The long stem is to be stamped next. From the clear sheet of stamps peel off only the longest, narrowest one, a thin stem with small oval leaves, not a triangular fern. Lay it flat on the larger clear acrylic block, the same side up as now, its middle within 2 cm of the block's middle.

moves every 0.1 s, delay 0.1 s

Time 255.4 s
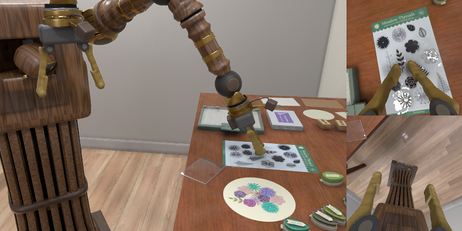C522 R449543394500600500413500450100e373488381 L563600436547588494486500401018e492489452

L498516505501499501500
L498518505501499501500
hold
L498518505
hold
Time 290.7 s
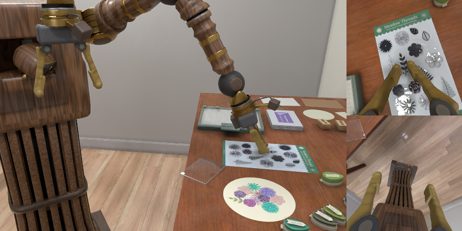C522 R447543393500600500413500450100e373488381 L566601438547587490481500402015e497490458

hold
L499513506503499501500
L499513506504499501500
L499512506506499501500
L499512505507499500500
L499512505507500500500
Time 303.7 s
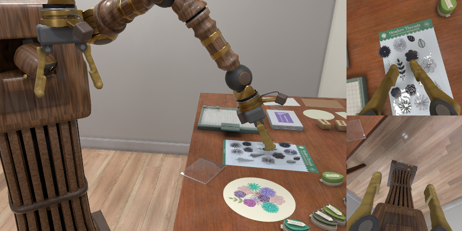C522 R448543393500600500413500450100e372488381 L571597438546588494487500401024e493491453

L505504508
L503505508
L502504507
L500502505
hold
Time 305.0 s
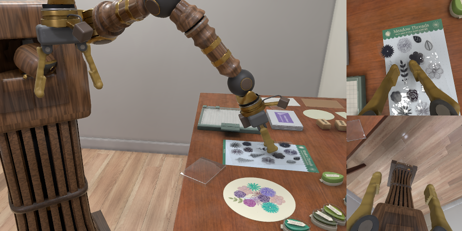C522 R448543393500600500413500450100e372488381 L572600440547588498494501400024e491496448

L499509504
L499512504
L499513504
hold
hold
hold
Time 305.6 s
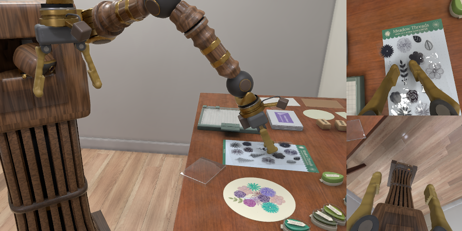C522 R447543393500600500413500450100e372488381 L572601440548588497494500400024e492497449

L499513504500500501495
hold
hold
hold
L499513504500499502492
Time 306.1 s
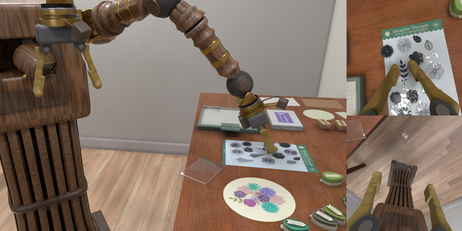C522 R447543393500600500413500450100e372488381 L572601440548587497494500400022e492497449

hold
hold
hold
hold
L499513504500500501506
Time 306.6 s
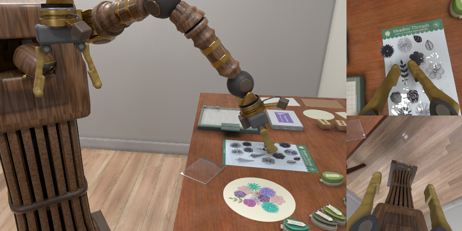C522 R447543393500600500413500450100e372488381 L572601440548588497494500400020e492497448

hold
hold
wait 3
L499512504502500501500
L499512504504500501500
L499512504506500501500
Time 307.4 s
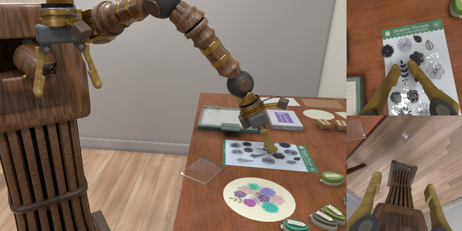C522 R447543393500600500413500450100e372488381 L572601440548588498494500400020e492497448

L499512504507500500500
L499511504507500500500
L499511504507500500500
L499511503507500501500
L499511503508500501500
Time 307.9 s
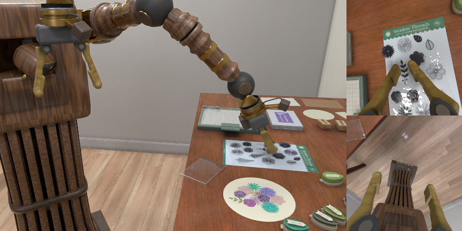C522 R447543393500600500413500450100e373488381 L572600439548587504494508400020e487502443

L499511503509500500500
L499511503509500500500
L499512503
hold
hold
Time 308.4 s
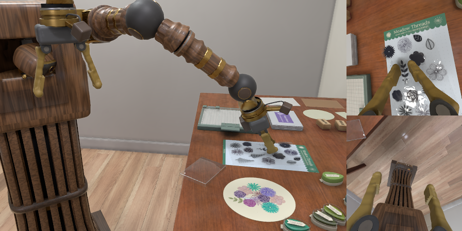C522 R447543393500600500413500450100e373488381 L572600439549586513494518402018e482509437

hold
hold
L499512503504500501492
L499512503507500501500
L499511503509500501500
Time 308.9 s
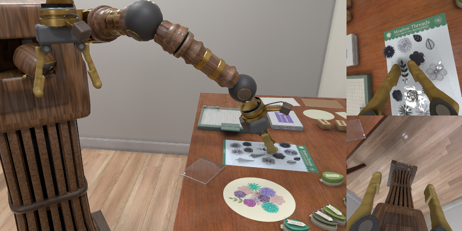C522 R447543393500600500413500450100e372488381 L572600439549586515494520402017e481510437

L499511502508500500500
L499510502508500500500
L499509502508500500493
L499508502507500500500
L499508504
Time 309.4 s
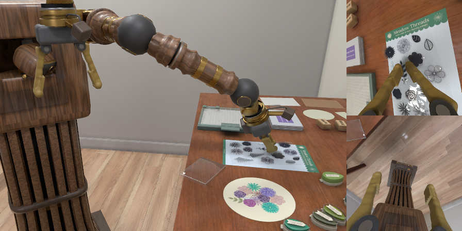C522 R447543393500600500413500450100e372488381 L572600438549583526495533406007e477517433

L499505503502500500503
hold
hold
hold
R499500501 L499500502
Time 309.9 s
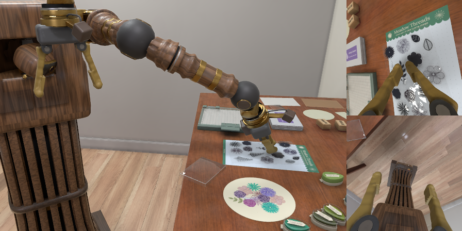C522 R448543393500600500413500450100e372488381 L572600438549582529495536407009e476520433

hold
hold
hold
hold
L499503502496502500500
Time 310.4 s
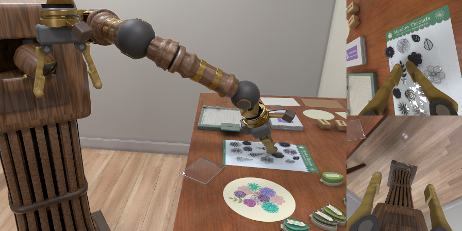C522 R447543393500600500413500450100e372488381 L572600439549582529495536407010e476519433

L499505502492503501500
L499505502488503501500
L499505503486501502500
L499504503485500502500
L499503504486500502500
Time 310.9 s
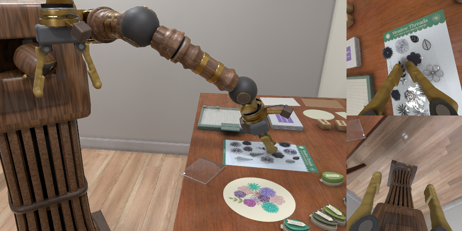C522 R447543393500600500413500450100e372488381 L572600438549585517492524403010e479513435

L499504504490500501500
L499504504494500501500
hold
hold
hold
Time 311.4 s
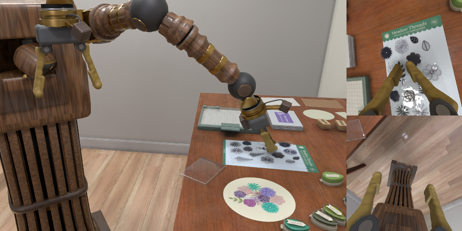C522 R447543393500600500413500450100e372488381 L572600438549587508491514401010e484504439

hold
L500504505500499501503
L500505506501499501503
L500505506502500500490
L499505505502500500500
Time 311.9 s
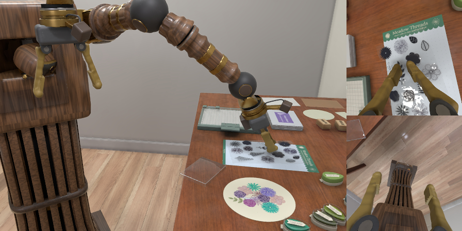C522 R447543393500600500413500450100e372488381 L572600439548587509492515401013e484505439

L499505505503500500500
hold
hold
hold
hold
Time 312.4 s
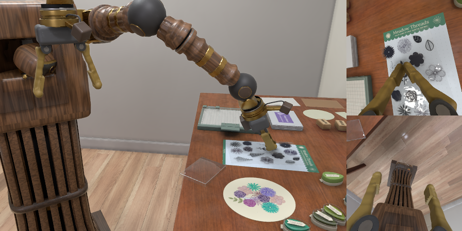C522 R447543393500600500413500450100e372488381 L572600439549587512491518402000e483507438

L499505504503500500500
L499505503506501500500
L499505503509501500500
L499505502509501499500
hold
L499505503503500500510
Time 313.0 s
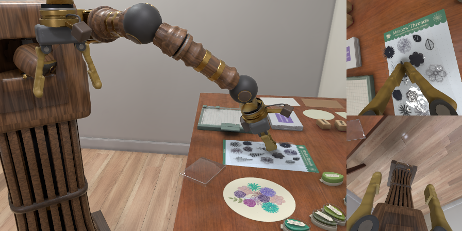C522 R447543393500600500413500450100e372488381 L572600439549585518491526404000e480512435

L499504503499500500507
L499504504497500501500
L499505504496500501500
L499505505496500501500
hold
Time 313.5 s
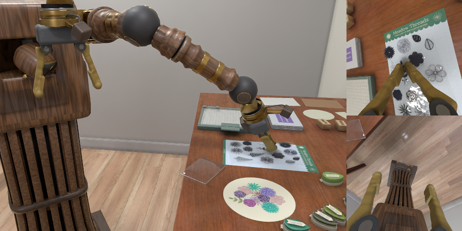C522 R447543393500600500413500450100e372488381 L572600439550585519490527404003e479512435

hold
hold
hold
L499504503502500500500
L499504503505500500500
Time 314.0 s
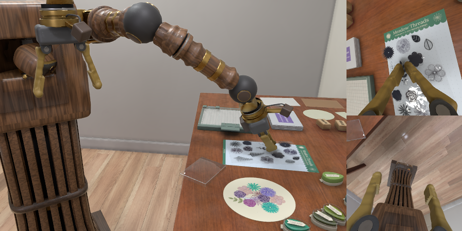C522 R447543393500600500413500450100e372488381 L572600439549585517490525404004e480511436

L499504502506500500500
L499504502506500500500
hold
hold
hold
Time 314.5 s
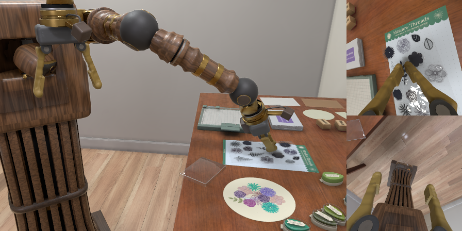C522 R447543393500600500413500450100e372488381 L572600439550584523490532406004e478515434

L499504502500500500505
L499504503497500500500
L499504504495500501500
L499504505494499501500
L499504505494499501500
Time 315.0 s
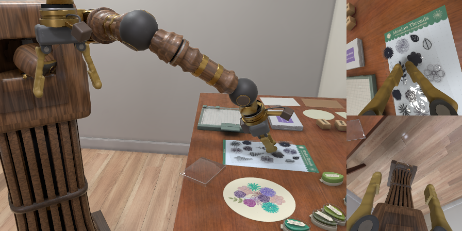C522 R447543393500600500413500450100e372488381 L572600439550584522490530405008e478514434

hold
hold
L499504504
hold
hold
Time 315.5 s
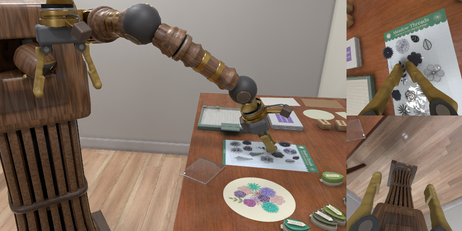C522 R447543393500600500413500450100e372488381 L572600439550585518491526404008e480511435

L499505503503500500500
L499505502506500500500
L499505502509500500500
L499504502509500499500
hold
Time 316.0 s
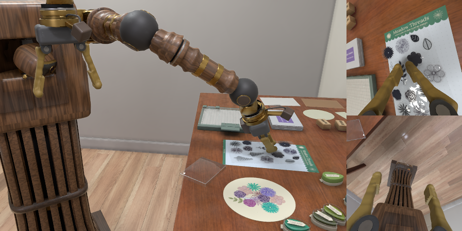C522 R447543393500600500413500450100e372488381 L572600439550583524491533406008e478515434

hold
L499504503500500500500
L499504503498500501505
L499504504497500501500
L499505504496500501500
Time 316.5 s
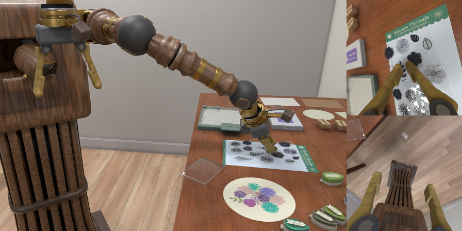C522 R447543393500600500413500450100e372488381 L572600439550582526491536407012e477518433

L499506502495500501500
L499506502495500501500
L499506502494500501500
L499506502494500501500
L499505502495500501503
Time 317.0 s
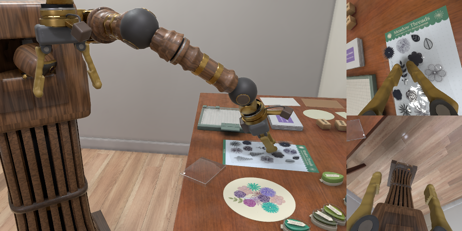C522 R447543393500600500413500450100e372488381 L572600440550584521490530405012e479514434

L499505502497500501503
L499505502499500501503
L499505501499500501496
hold
L499505502
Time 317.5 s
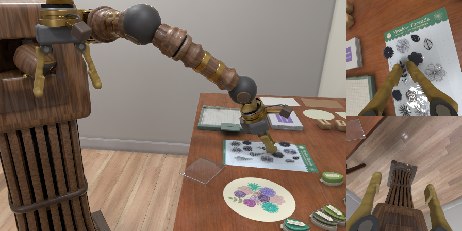C522 R447543393500600500413500450100e372488381 L572600440550585518490527404011e480511436

L499505502500499500500
hold
hold
hold
hold
L499504503496500501500
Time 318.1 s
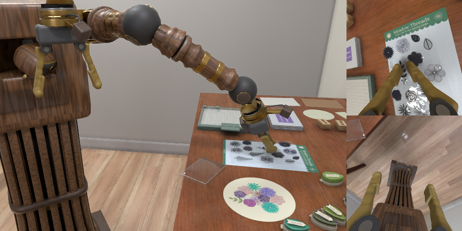C522 R447543393500600500413500450100e372488381 L572600440550585519491527404011e480512435

L499504503493500501500e509507505
L499504503490500501500
L499503503490500501500
hold
L499504502496500501503
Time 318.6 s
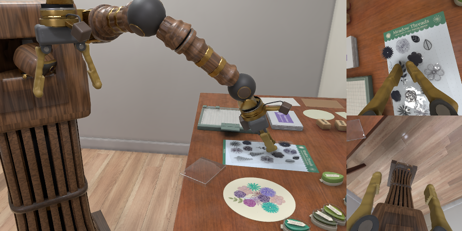C522 R447543393500600500413500450100e372488381 L572600440549586511490518402010e483507438

hold
L499504502499500501496
hold
L499504502500500501490
L499504503502499500500
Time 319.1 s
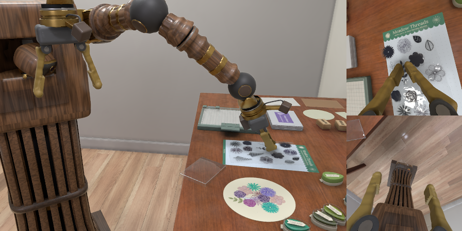C522 R447543393500600500413500450100e372488381 L572600439549587509490516402002e484505439

L500504503503499500500
L500504503506500499500
L500504503508500499500
L499505502509500499500
L499504502508500499500
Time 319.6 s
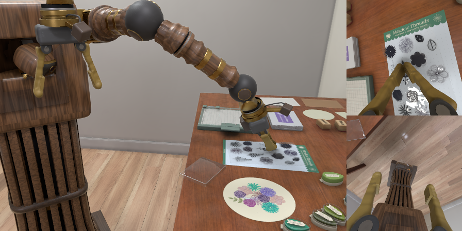C522 R447543393500600500413500450100e372488381 L572600439549586516490523403000e481509437

hold
hold
hold
hold
L499505502503501500500
L499505501506502500500
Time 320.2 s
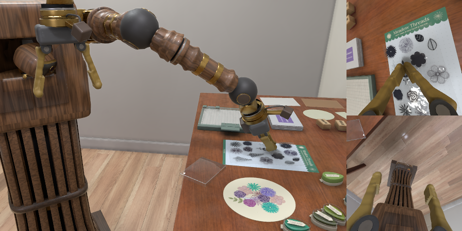C522 R447543393500600500413500450100e372488381 L572600439550584521491529405000e478514434

L499504501507502500500
L499504501507501500500
hold
hold
L499505502499500500500
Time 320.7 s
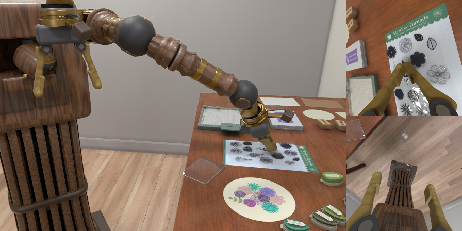C522 R447543393500600500413500450100e372488381 L572600439551582527489537408000e476518433

L499505503497500500510
L499505504494500501507
L499505504491500502500
L499506503489500502500
L499506503489500502500
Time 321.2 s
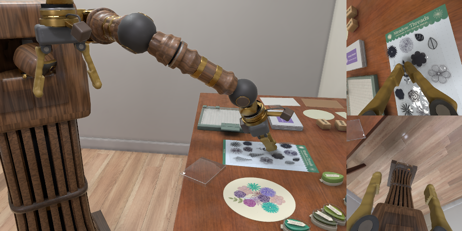C522 R447543393500600500413500450100e372488381 L572600439551583523489533406003e478516434

L499506503492500501500
hold
hold
hold
hold
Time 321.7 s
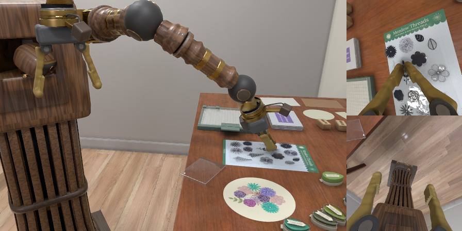C522 R447543393500600500413500450100e372488381 L573600440550585515489524404003e481509436

L499506503496499501500
L499506503493499502500
L499506504491499502500
L499506504491500502500
L499506504491500501500
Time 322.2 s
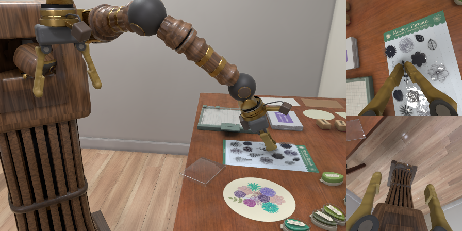C522 R447543393500600500413500450100e372488381 L573600440549586511489518402004e484506439

L499506505492500501504
L499506505492499502500
L499506505491499502500
L499507506489499502500
L499507506488500502500
